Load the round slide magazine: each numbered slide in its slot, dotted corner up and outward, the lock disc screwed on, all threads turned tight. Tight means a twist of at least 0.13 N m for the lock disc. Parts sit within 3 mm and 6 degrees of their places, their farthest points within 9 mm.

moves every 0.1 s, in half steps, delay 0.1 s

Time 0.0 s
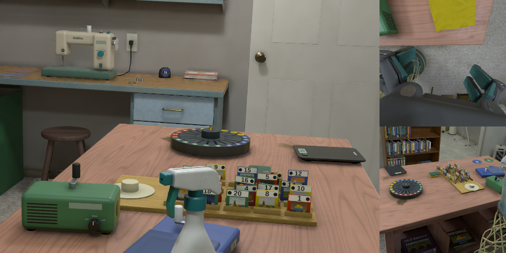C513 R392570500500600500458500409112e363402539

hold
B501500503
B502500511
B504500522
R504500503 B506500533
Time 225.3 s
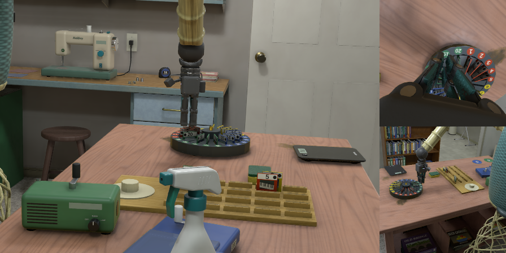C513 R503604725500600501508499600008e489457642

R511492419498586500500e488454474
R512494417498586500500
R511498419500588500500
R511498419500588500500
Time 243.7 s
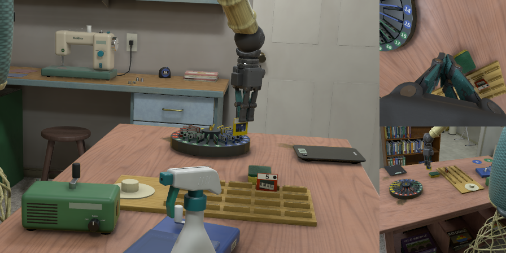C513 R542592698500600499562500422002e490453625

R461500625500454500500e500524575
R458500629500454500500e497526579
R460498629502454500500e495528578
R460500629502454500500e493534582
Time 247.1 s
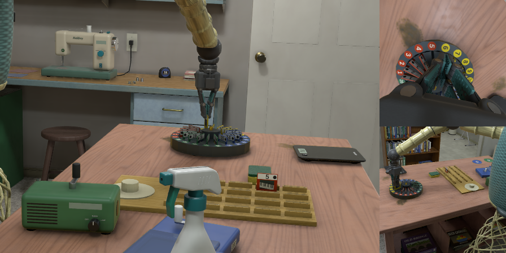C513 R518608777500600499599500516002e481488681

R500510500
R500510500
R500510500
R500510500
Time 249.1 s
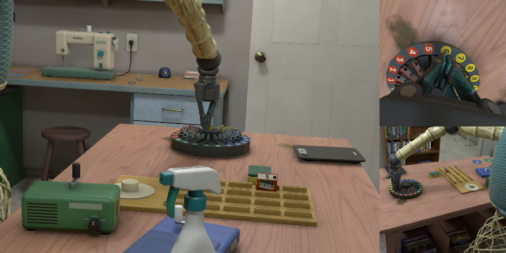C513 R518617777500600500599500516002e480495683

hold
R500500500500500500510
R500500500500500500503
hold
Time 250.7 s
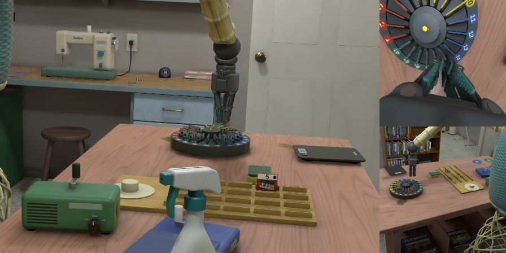C513 R533602728500600501591500459008e490466646

R538500379498544502500
R538498379500544500500
R538498379500542500500e504478426
R538498379498542500500e503484423
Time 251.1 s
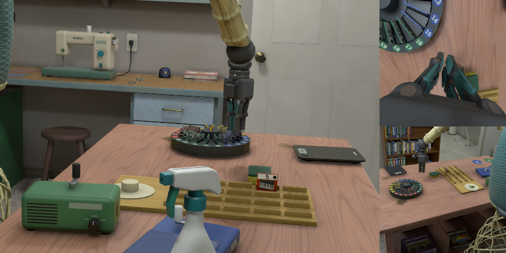C513 R542602701500600501572500431008e492461629

R537502376498544502500
R539500377500544500500
R538498379500544500500
R536498380498542500500e497494433
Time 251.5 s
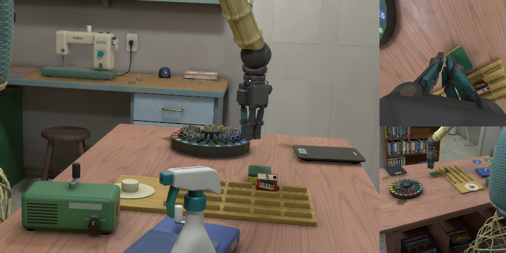C513 R550602673500600501545501411008e492458613

R538500379498542500500
R538502379500544500500
R539502377500544500500
R538500383498542500500e494508440
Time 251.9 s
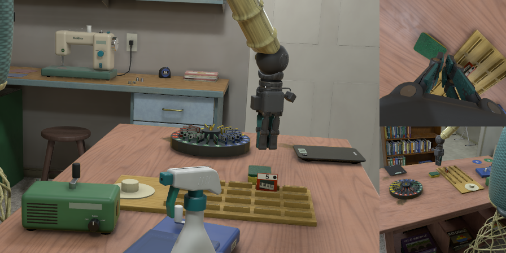C513 R559603646500600501514501401008e490458598

R531502398498536500500
R524506415500530500500
R517508444500520500500
R509508469498512500500
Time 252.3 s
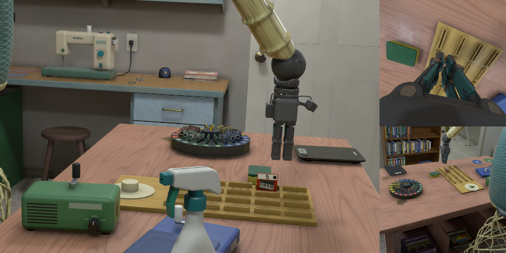C513 R565604628500600501491501400008e489460589

R504504487498506500500
hold
hold
hold
hold
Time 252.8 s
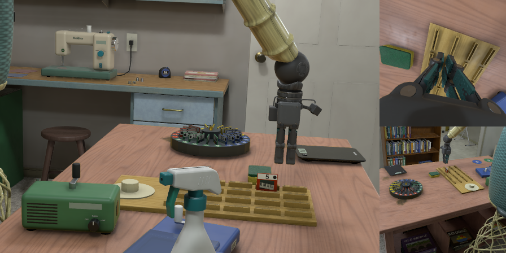C513 R565605625500600500488500401008e490461589

R497498504
R497498506
hold
hold
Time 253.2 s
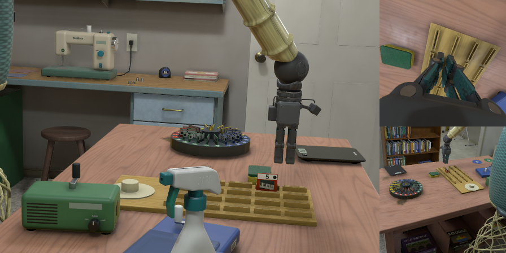C513 R565605626500600500488500401008e490461589

hold
R492502501
R484506501
R475512504
R473518506
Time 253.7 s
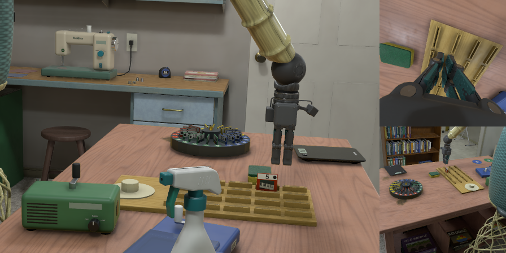C513 R562606626500600500488500401008e489460589

R477524502
R489526502
R496528501e506522499
R498526502
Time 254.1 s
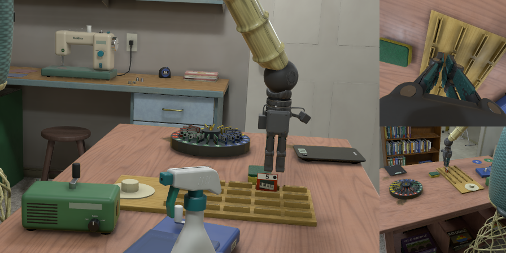C513 R559612627500600500489500401008e490462590

R498524500
R500516500
R500508502
R498502502500500500492
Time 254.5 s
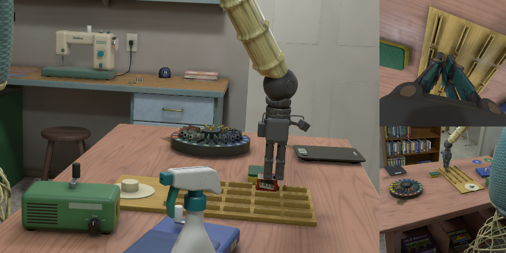C513 R559616627500600500488500401008e491465591

hold
hold
hold
R500496500
R500486500
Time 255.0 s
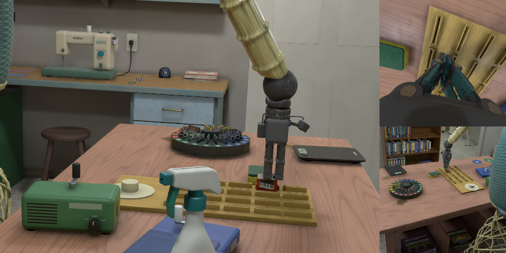C513 R559616627500600500488500401002e491465591

R500470502
R498442502
R497416508500498500500
R486412538500488500500e480440499
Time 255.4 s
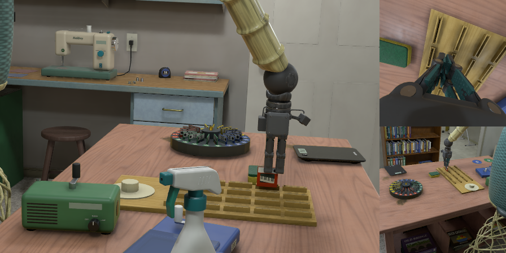C513 R559607627500600500489500401002e488457589

R475424575500476500500e485448518
R467450604498464502500e493462541
R462472617498454502500e501480553
R462486621500450500500e505492556
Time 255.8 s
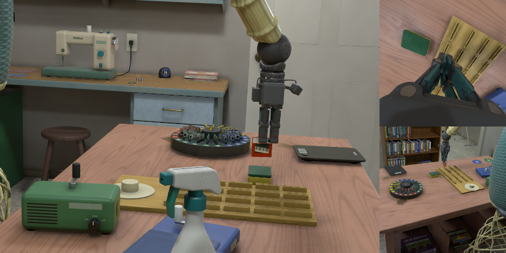C513 R553593644500600499510499400002e487448597

R460492621502450500500e507498558
R460496621502450500500e508504560
R459498623500450500500e508508562
R457500623500450500500
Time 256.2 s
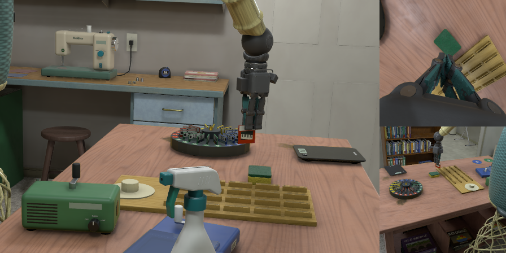C513 R545592671500600500547500411002e488448611

R460500621500450500500
R460498621502450500500e505516566
R459500623502450500500e506522564
R460500621502450500500e503524567
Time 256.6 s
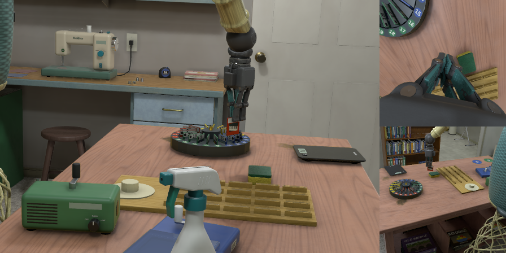C513 R536592697500600500576500435002e489451626

R460500621500450500500e500526571
R459498623500450500500e498528573
R462498621500450500500e496530570
R460500619502450500500
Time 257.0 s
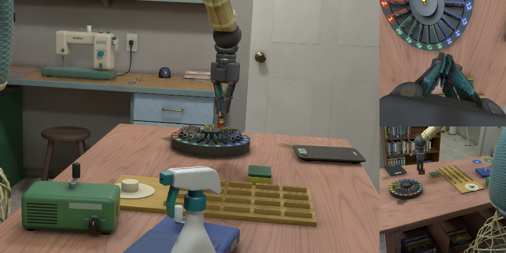C513 R527592724500600499595500469002e489458643

R460502619502452500500
R460504619502452498500e489538579
R460508621500450498500e485544581
R460514617500452500500e482552582
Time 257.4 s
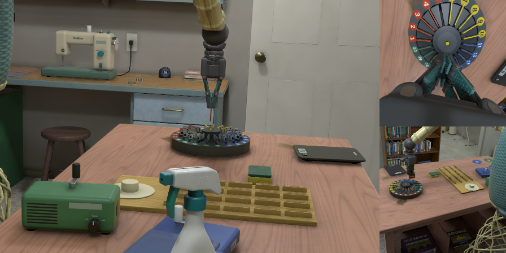C513 R518592751500600500600500507002e486466660

R464520610502454500500e481556578
R471532587502460498500e482552562
R480540560502468498500e486550546
R491536529502480498500e494536525
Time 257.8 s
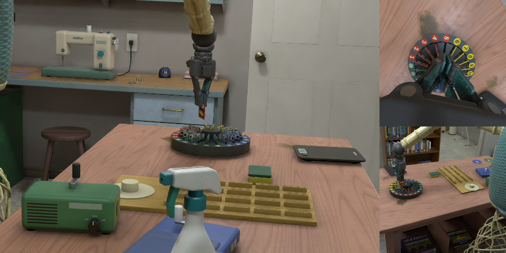C513 R511598772500600499592500539002e482479675

R499528506500488500500e499524508
R502514498500494500500e500510500
R500504498e500502498
hold
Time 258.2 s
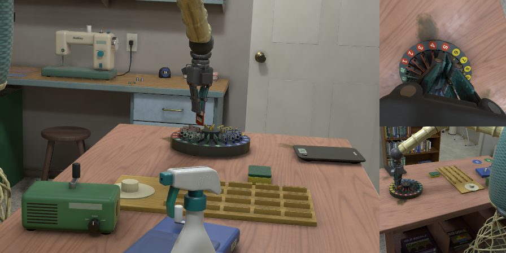C513 R511603775500600500589500546002e482482676

hold
hold
hold
R500500498
hold
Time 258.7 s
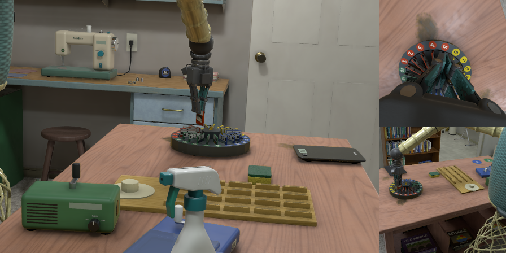C513 R511603774500600500589500546002e482482676

R500500498
hold
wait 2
R500502500
R500504500
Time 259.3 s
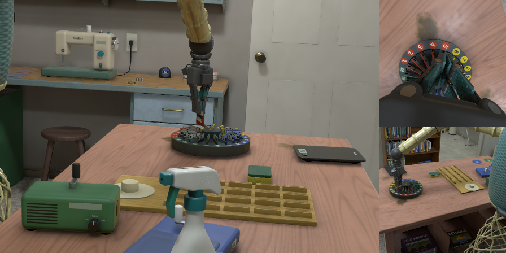C513 R511603774500600500589500546002e482482676

R498508500
R498510500
R498510500
R500510500
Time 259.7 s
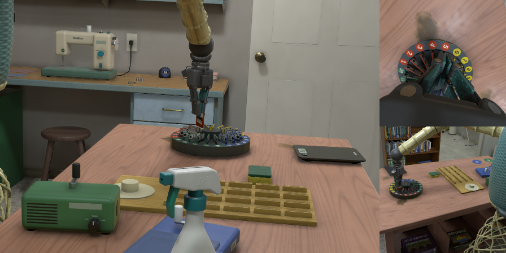C513 R511605774500600500589500546002e482483676

R500510500
R500510502
R500508502
R500508500
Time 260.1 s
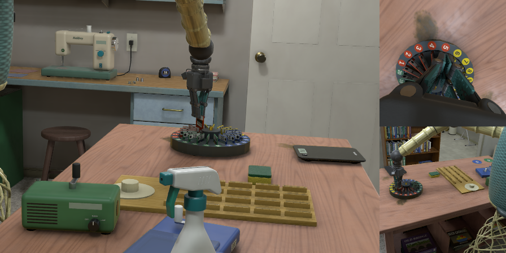C513 R511608774500600500589500546002e482485677

R500510500
R500510500
R498510500
R498510500
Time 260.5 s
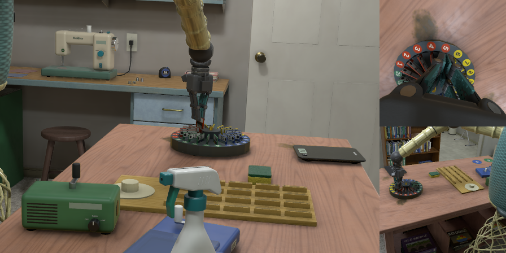C513 R511610774500600500589500546002e482486678

R500510500
R500510500
R500512500
R500510500
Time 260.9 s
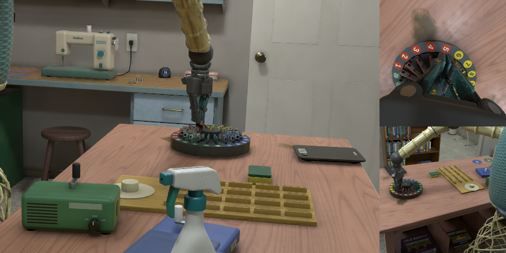C513 R511613774500600500589500546002e482488678

R500508500
R500510500
R500510498
R500510498
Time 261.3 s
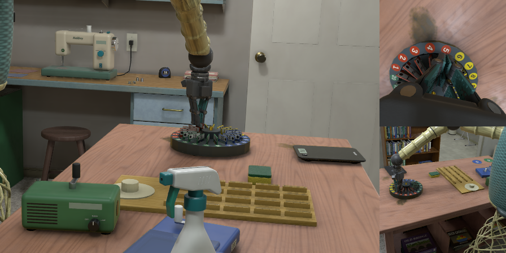C513 R511615774500600500589500546002e482490679

R500510500
R500510500e501510496
R500508500e502512498
R498508500
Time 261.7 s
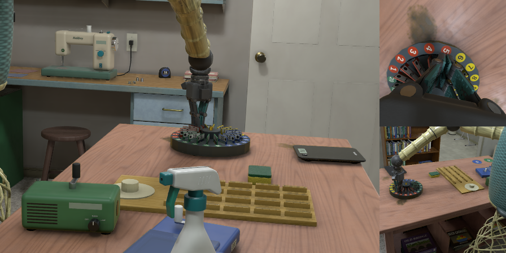C513 R511617774500600500589500546002e482492679

R498506500
R498506500
hold
hold
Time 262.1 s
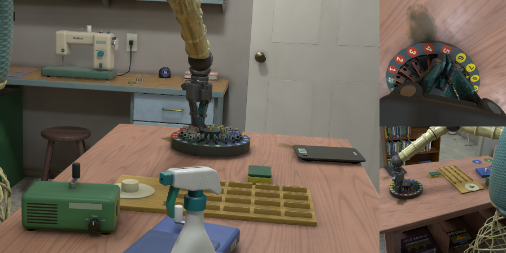C513 R511617774500600500589500546002e482492679

hold
hold
R500500500
hold
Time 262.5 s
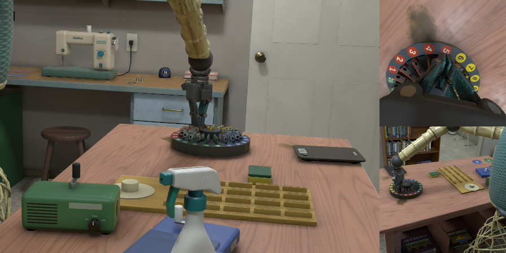C513 R511617774500600500589500546002e482492679

hold
hold
R500500500500500500510
R500500500500500500503
hold
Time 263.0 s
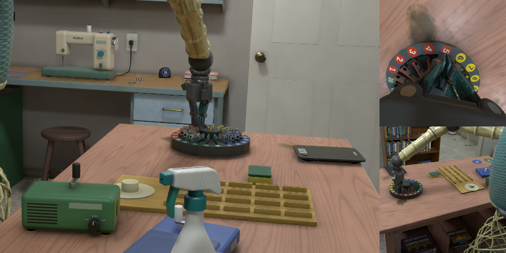C513 R511617774500600500589500546014e482492679

R498490500
R498478500
R495460483500496500500
R487444457500488500500
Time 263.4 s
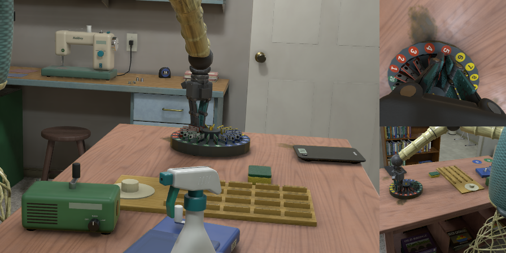C513 R510614774500600500589500546008e483487677

R480444424500476500500e526426427
R471458394500464500500e532432404
R466476377500456502500
R464486372500452502540
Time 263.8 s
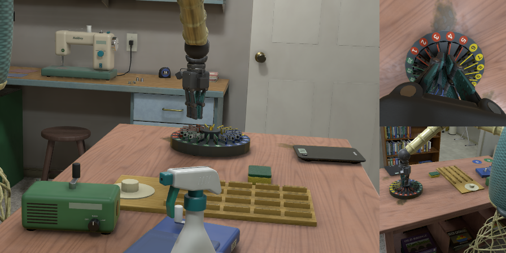C513 R506604755501600500577499564008e488471658

R462494372498452502540e519454398
R463496368498452502540e517464395
R463500368498452502531e513470395
R463500368500452502500e507470396
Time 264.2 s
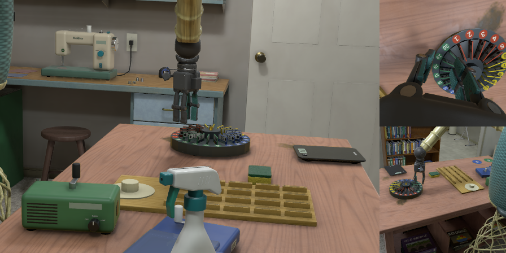C513 R498602727501600500550499587055e492462636

R461502368498452502500e503474397
R463500370498452502500e499476396
R463500370498452502500e495478396
R463500368498454502500e491482395
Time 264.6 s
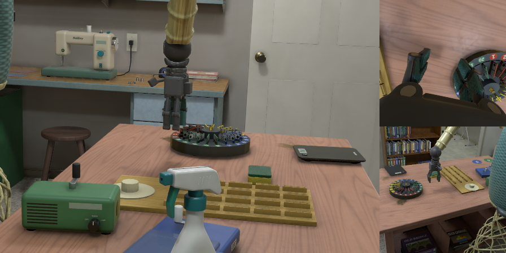C513 R490602698500600500515499599065e491456613

R465500370500454500500e485480396
R462502372500452500500e481484395
R462500372498452502500e475486393
R464500372498454502500e471484396
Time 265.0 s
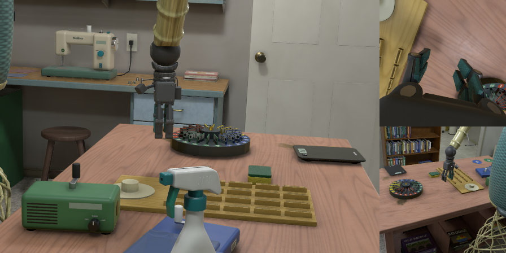C513 R482602670501600501479499598065e487453589

R465502370498454500500e464484397
R463504370498454500500e458486396
R462510372498454500500e455488401
R464514374498454500500e454488409
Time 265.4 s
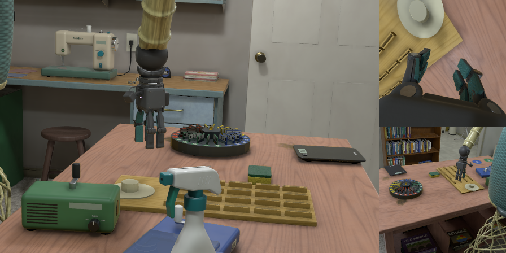C513 R474603642500600501447499585065e478450565

R468522389496458501500e464494433
R474528411496466501500e475502453
R485530441498476500500
R493528468498484500500
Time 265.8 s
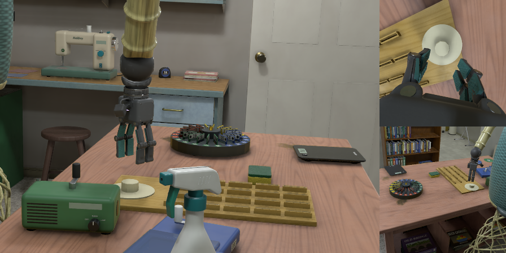C513 R468608620500600501425500566065e471451552

R498518488498492500500
R500506498498496500500
hold
hold
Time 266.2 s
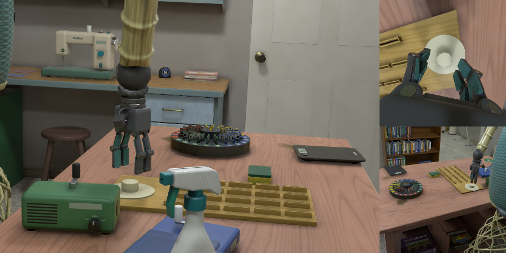C513 R467611617500600500421500561065e472452553

hold
hold
hold
R500500502
hold
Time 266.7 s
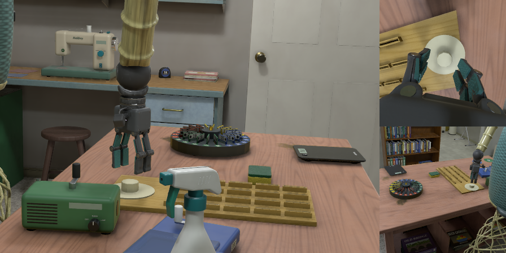C513 R467611617500600500421500562065e472452553

R500500502
hold
hold
R497506504500500500492
R497514508
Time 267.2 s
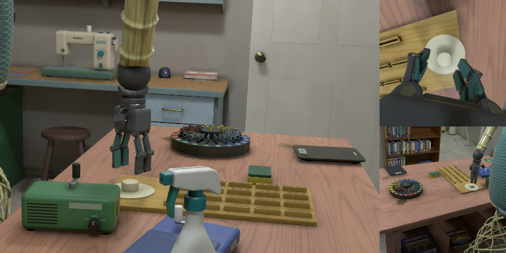C513 R467612618500600500421500562065e473453554

R497524508
R497532506
R497536504e514540498
R500532502e511538496
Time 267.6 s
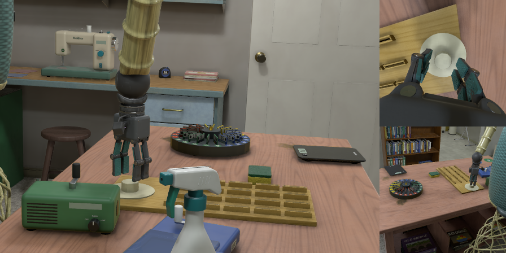C513 R467619619500600500421500562057e476460555

R500526500e508528499
R498518500e504520499
R500508500e500514498
R500502500500500500469
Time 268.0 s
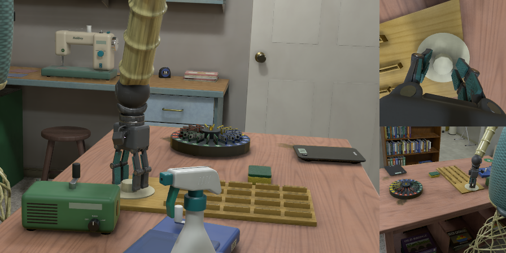C513 R467623619500600500421500562057e477464555

hold
hold
hold
R500496502
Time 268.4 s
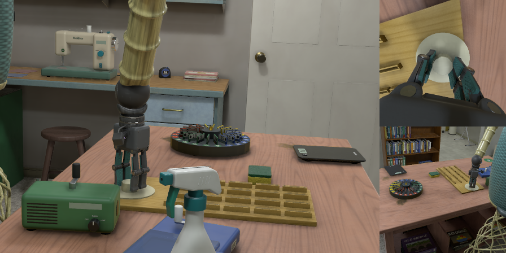C513 R467623619500600500421500562042e477464554

R500486502
R499468504
R504440515e486442510
R511418532e486420526
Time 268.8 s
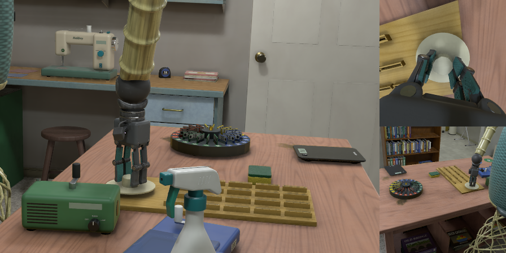C513 R467616620500600500421500562042e475457555

R526416563e498418561
R537428593e513430591
R544450613e525452606
R549468620e529476606
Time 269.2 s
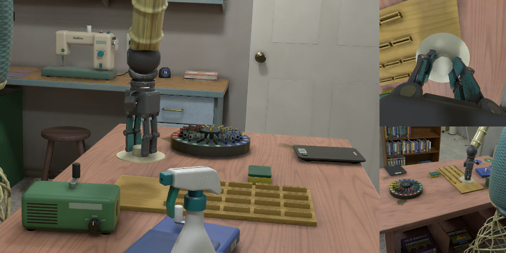C513 R475601638500600499421500562042e478442573

R549484622e531494605
R550490624e530508600
R551496622e527516592
R550498624e524522587
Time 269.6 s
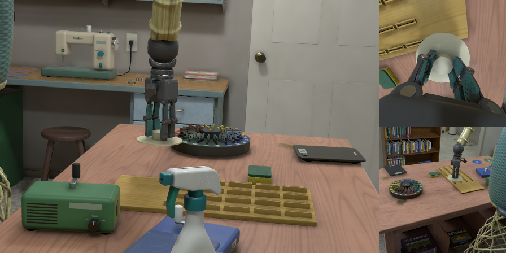C513 R485598665500600499421500562042e484443595

R552500624502498498500e522526585
R551500622e519528582
R553500622e517532582
R553500622e515538580
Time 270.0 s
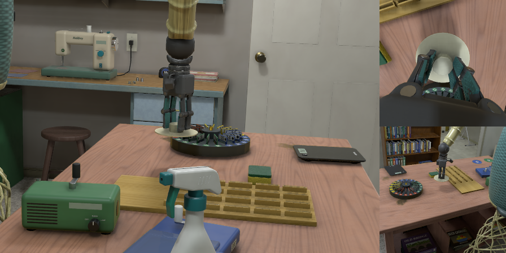C513 R496598692500600499421500561042e489449615

R552498624e513540579
R551500622e509542581
R553500622e507546582
R553502620
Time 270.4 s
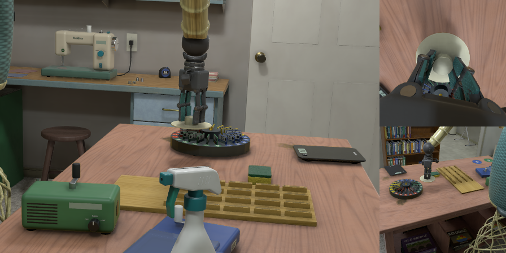C513 R507598719499600499421500561042e491459633

R553504622
R551510618500498498500
R547514609
R540520590
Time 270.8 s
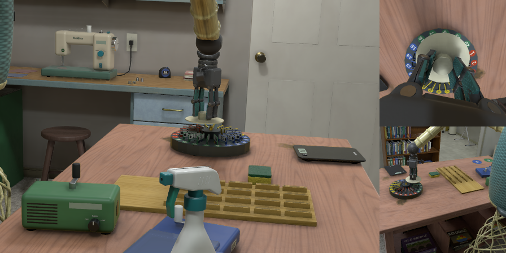C513 R518600745499600499420500560042e490471653

R528524553e495548542
R514524525
R507516505
hold
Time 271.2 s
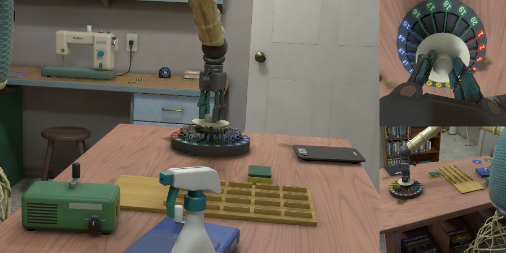C513 R522605753500600500420500560042e489479660

hold
hold
hold
hold
R501498496
